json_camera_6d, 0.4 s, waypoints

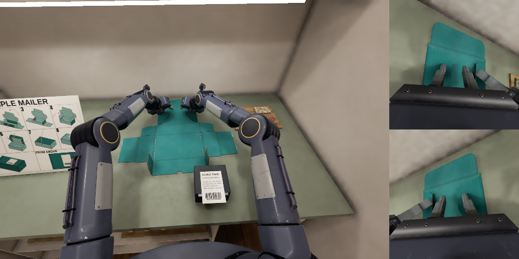R -48 -115 953, -43 8 90, 88 27 39, 37. L -145 -109 948, 34 9 94, 88 -38 -28, 37. Base. Head -4 46. Camera 1505, 0 -69 -72
{"right": {"position": [-0.048, -0.115, 0.953], "rotation": [0.208, -0.961, 0.182, 0.880, 0.265, 0.394], "gripper": 0.037}, "left": {"position": [-0.145, -0.109, 0.948], "rotation": [-0.335, -0.920, 0.205, 0.880, -0.383, -0.279], "gripper": 0.037}, "base": [0.000, 0.000, 0.000], "head": [-0.068, 0.803]}

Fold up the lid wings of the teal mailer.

{"right": {"position": [-0.024, -0.142, 0.919], "rotation": [0.116, -0.979, 0.165, 0.942, 0.161, 0.293], "gripper": 0.049}, "left": {"position": [-0.168, -0.134, 0.911], "rotation": [-0.254, -0.945, 0.208, 0.942, -0.290, -0.169], "gripper": 0.050}, "base": [0.000, 0.000, 0.000], "head": [-0.069, 0.803]}
